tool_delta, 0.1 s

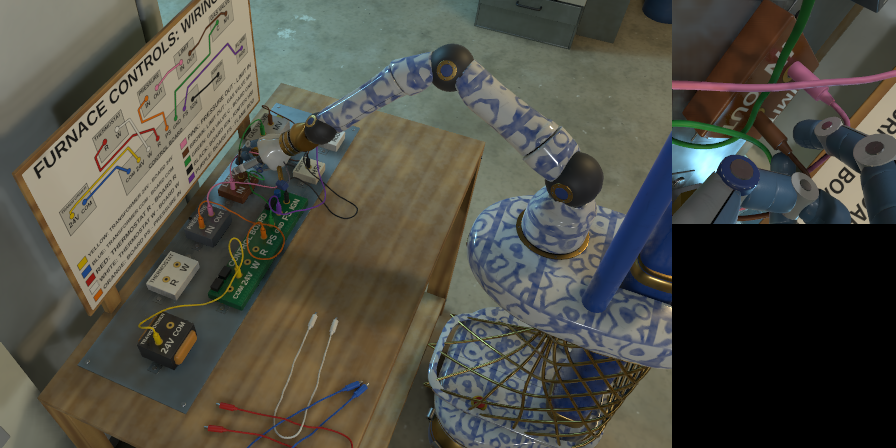R -227 1171 1141, -79 61 9, -60 -79 8, 24, tips 0 29 102, 14 8 147, -14 7 146. Base. Camera 2071, 1 77 63, 100 -1 0

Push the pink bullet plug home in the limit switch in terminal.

R500501493500500500499t500500499i500500500m501500500 B500500500
